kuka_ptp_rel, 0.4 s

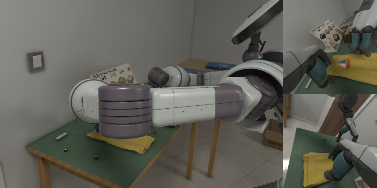R joints 101 21 -75 116 58 -72 27, 583 191 103, 2 -1 -100, 45 89 0, 50, tips 21 23 154, 30 93 155, 6 93 155. L joints -31 107 49 108 116 -30 -25, 709 336 108, 7 -16 -98, -72 67 -17, 50, tips 21 -23 153, 30 -93 154, 6 -93 154. Torso joints 371. Base. Camera -72 1013 637, 58 -74 -34, -78 -62 3

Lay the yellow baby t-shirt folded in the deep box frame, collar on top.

R: PTP_REL {A1 -2.48, A2 0.61, A3 1.27, A4 0.19, A5 -7.43, A6 -1.31, A7 10.57}
R: GRIP(50.3)
L: PTP_REL {A1 7.47, A2 -1.02, A3 -8.50, A4 7.52, A5 -24.94, A6 3.01, A7 33.22}
L: GRIP(50.1)
